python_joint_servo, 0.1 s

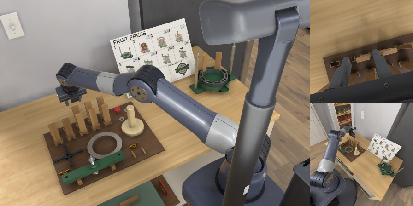R joints -34 72 25 -15 63 -141, 704 380 166, 41 0 -91, 0 -100 0, 43. Torso joints 547. Base. Camera -329 491 1041, 66 -32 -68, -47 -88 -4
arm.servo_j([-0.601, 1.263, 0.428, -0.262, 1.103, -2.463])
arm.gripper.move(0.043)
torso.move(0.547)
base.move(0.000, 0.000, 0.000)

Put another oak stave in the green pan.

arm.servo_j([-0.602, 1.297, 0.447, -0.270, 1.053, -2.446])
